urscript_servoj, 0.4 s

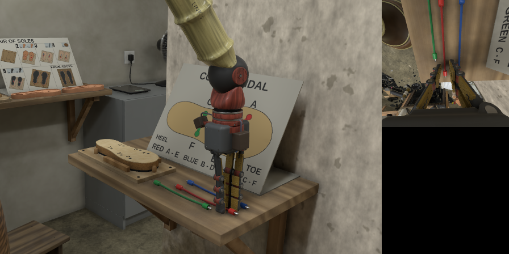R joints 19 28 31 85 -5 34 76, 599 -211 22, 0 -6 -100, 100 -1 0, 22. Torso joints 257. Camera -31 -711 407, 69 67 -26, 71 -71 4
servoj([0.3332, 0.4934, 0.5442, 1.4795, -0.0935, 0.5995, 1.3205])
rq_move(212)
set_torso([0.257])

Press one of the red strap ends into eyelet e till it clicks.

servoj([0.3332, 0.4904, 0.5428, 1.4805, -0.0925, 0.6035, 1.3197])
rq_move(255)
